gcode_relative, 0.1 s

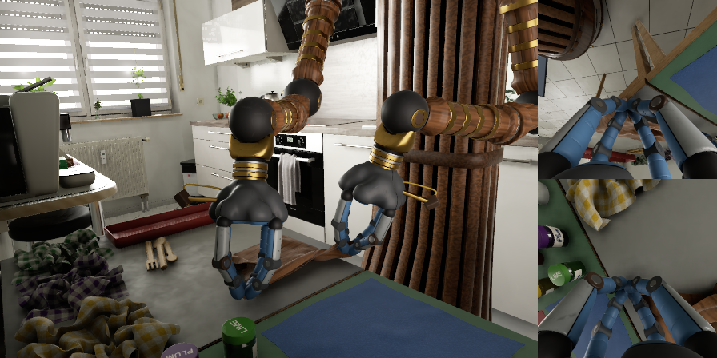R 722 155 794, 26 18 -95, -92 -26 -30, 7, tips 0 -14 177, 5 -1 173, -1 13 176, -11 2 176. L 462 155 794, 20 -29 -94, 20 95 -25, 3, tips 0 11 177, 11 -2 177, 0 -11 177, -12 3 178. Base. Camera 1007 630 1100, -58 -79 -22, -80 60 -5

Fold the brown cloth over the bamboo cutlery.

T1 G91 G1 X-0.2 Y1.0 Z-0.1 A0.0 B0.0 C0.0 S0.0
T2 G91 G1 X0.3 Y1.4 Z-0.7 A0.0 B0.0 C0.0 S0.0
